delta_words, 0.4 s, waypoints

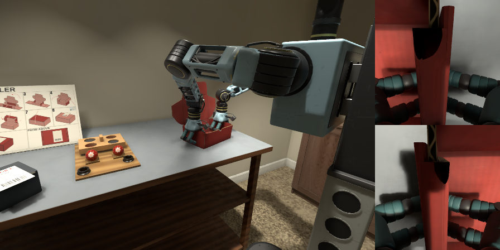R 191 382 1033, 0 100 0, -73 0 -69, 7, tips 19 -12 107, 19 11 106, -19 11 106, -19 -11 106. L 38 383 888, 0 100 0, -72 0 -69, 7, tips 19 10 107, 19 -13 106, -19 -13 106, -19 9 105. Base. Camera 385, 1 30 95, 100 -2 0

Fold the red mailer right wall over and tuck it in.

R right 2 up 3 away 2 tipaway 2 tipright 2 close 1t500500500i500501500m500501500r500499500 L left 1 up 3 near 3 tipnear 3 cw 1 tipleft 3 close 1t500500499i500500500m500500500r500500500 B500500500
